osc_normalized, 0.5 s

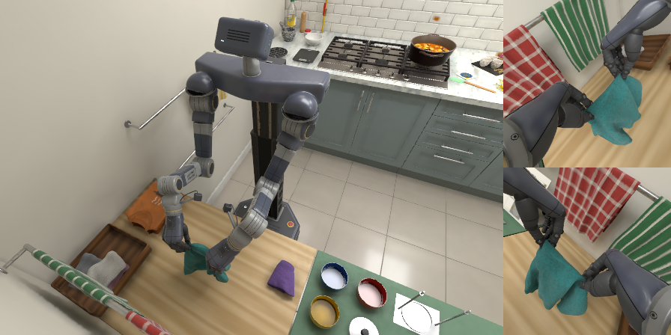R 578 -23 1023, 3 23 -97, 95 31 10, 0, tips 15 39 125, 20 53 126, 5 52 126, -13 47 122, -27 49 109. L 578 101 1024, -1 -22 -98, -88 47 -10, 0, tips 15 -41 125, 26 -53 126, 3 -51 127, -13 -47 121, -28 -49 109. Base. Camera 813 411 1899, -58 -33 -75, -44 90 -6

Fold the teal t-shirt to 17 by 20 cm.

[0.000, 0.000, 0.000, 0.000, 0.000, 0.000, 1.00, 0.000, 0.000, 0.000, 0.000, 0.000, 0.000, 0.000, 0.000, 0.000, 0.000, 0.000, 0.000, 0.000, 0.000, 0.000, 0.000, 0.000, 0.000, 0.000, 0.000, 0.000, 1.00, 0.000, 0.000, 0.000, 0.000, 0.000, 0.000, 0.000, 0.000, 0.000, 0.000, 0.000, 0.000, 0.000, 0.000, 0.000, 0.000, 0.000, 0.000]
